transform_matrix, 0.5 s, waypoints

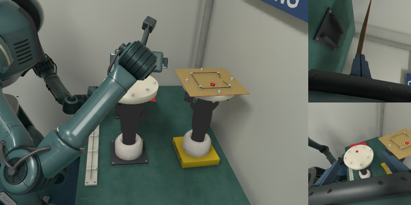R 461 -183 1206, 13 91 -40, 99 -14 0, 110. L 390 219 848, 81 57 -15, 13 8 99, 1. Base. Camera 379 -857 1505, 16 83 -54, 99 -15 7
right matrix: 0.059 0.990 0.127 0.461 0.400 -0.140 0.906 -0.183 0.914 -0.003 -0.405 1.206; gripper: 0.110
left matrix: -0.571 0.132 0.810 0.390 0.821 0.076 0.566 0.219 0.013 0.988 -0.152 0.848; gripper: 0.001
base: 0.000 0.000 0.000

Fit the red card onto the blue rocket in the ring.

right matrix: 0.059 0.990 0.127 0.461 0.400 -0.140 0.906 -0.183 0.915 -0.002 -0.405 1.248
left matrix: -0.569 0.076 0.819 0.390 0.818 0.154 0.554 0.223 -0.084 0.985 -0.150 0.898; gripper: 0.000
